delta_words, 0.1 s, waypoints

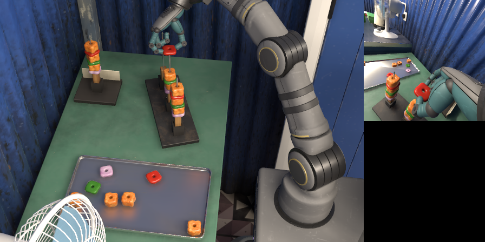R -32 822 987, 15 91 -37, -93 0 -37, 17, tips 14 18 91, 14 59 91, 6 37 55. Base. Camera 1814, 0 74 68, 100 0 0

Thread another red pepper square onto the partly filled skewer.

R left 2 down 19 close 2t500501499i500496498m500500500 B500500500
